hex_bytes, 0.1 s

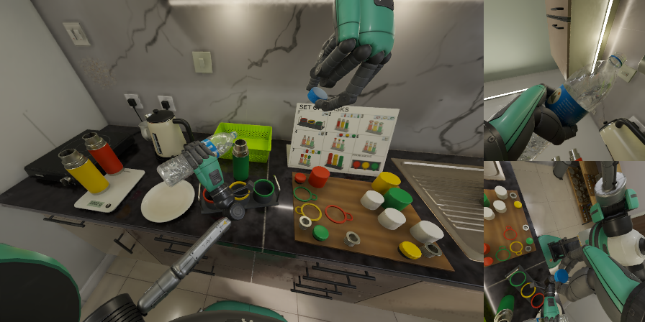R 127 95 271, -28 91 32, 33 40 -86, 23, tips 15 27 124, 24 65 125, 6 65 125, -10 43 56, -22 42 51. L -152 334 408, -70 0 71, -3 100 -3, 43, tips 21 -18 123, 19 -80 125, 3 -73 128, -12 -77 121, -28 -79 109. Base. Head 10 40. Camera 552, 0 67 74, 100 1 0

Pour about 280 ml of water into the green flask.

800800800800800800E9B800800800800800800800800800800800800800800800800800800800800800B4E800800800800800800800800800800800800800800800800800800800800
